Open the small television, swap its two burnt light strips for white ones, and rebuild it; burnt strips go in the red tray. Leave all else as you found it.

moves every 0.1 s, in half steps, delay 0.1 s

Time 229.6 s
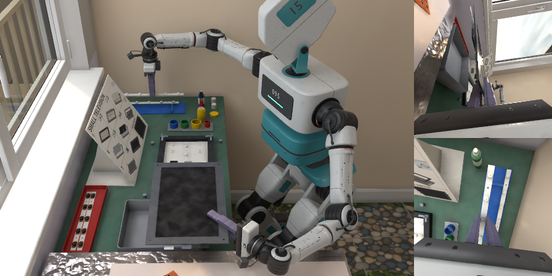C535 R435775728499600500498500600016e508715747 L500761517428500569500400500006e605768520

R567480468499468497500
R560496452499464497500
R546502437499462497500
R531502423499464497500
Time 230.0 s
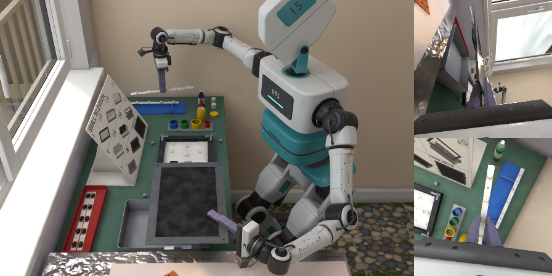C535 R449767721499600501474499596016e516715752 L500761517428500569500400500006e605768520

R519502413498464499500
R514500410498464499500e468490476 Le498504503
R512500409498464499500
R511498410500464500500
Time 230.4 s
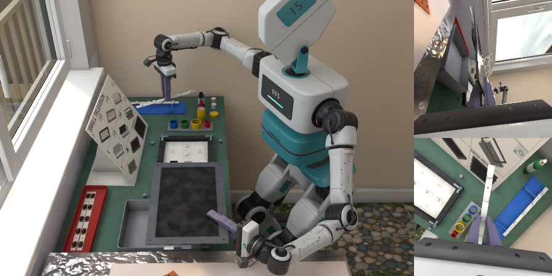C535 R454767702500600501448500585016e511714749 L500761517428500569500400500006e605768520

R514502410498464499500
R512500409498464499500
R511500410499464502500
R511500410499464502500
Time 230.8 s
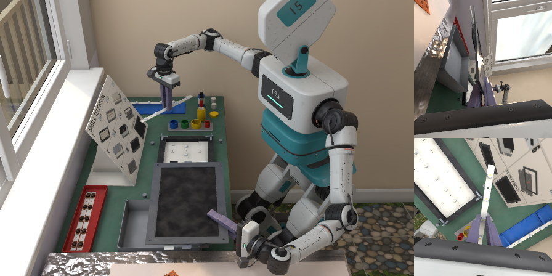C535 R456767682500600501426500567016e501713740 L500761517428500569500400500006e605768520

R511500410498466499500e459488444
R512500409498466499500
R512498409500464500500
R513498411500464500500
